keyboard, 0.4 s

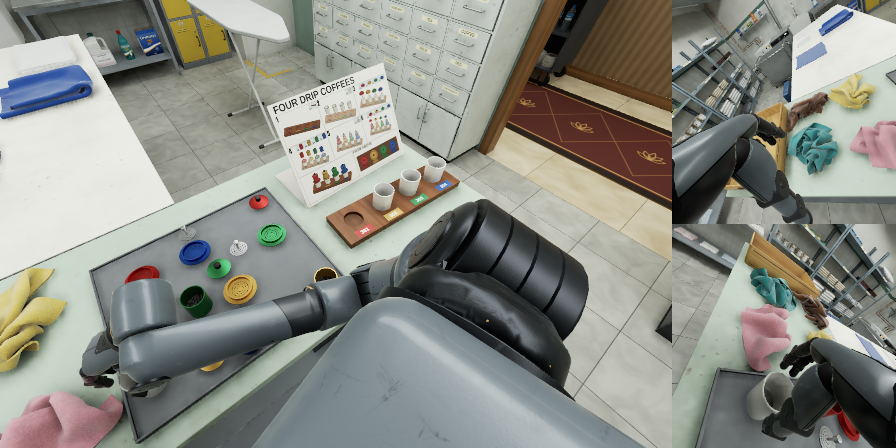R -360 574 133, -1 100 -1, -99 -1 -14, 70, tips 17 3 123, 27 90 125, 6 89 125, -13 40 67. L -586 295 -209, 1 100 0, 89 0 -46, 96, tips 17 13 122, 29 -106 123, 6 -107 125, -18 -107 121. Base. Head -52 50. Camera 659, 0 77 64, 100 0 0

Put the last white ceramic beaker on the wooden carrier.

R> f17 x13 thumb 0 7 0 index 0 -4 0 middle 0 -4 0
